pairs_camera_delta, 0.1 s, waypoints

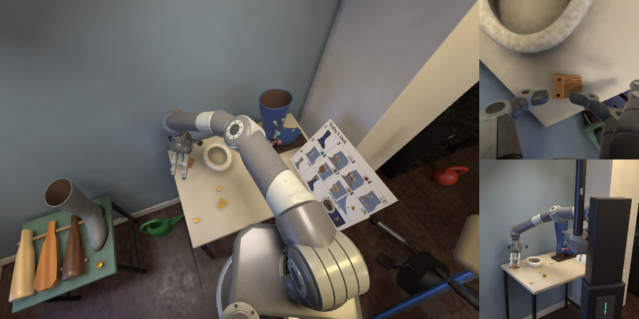R -273 -18 1137, 0 52 85, -23 83 -51, 35, tips 0 -30 158, 30 125 157, 0 28 161, -30 123 159. Base. Head 5 59. Camera 1005, 0 -52 -86

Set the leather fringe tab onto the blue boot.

position x=-2 y=+13 z=+22 rotation rx=+0.2 ry=+0.0 rz=+0.0 grip=+1 thumb thumb_x=+0 thumb_y=+0 thumb_z=+0 middle middle_x=+0 middle_y=+0 middle_z=+0 ring ring_x=+0 ring_y=+3 ring_z=-2 | base forward=+0 left=+0 turn_left=+0.0 | head pan=-0.2 tilt=-0.1
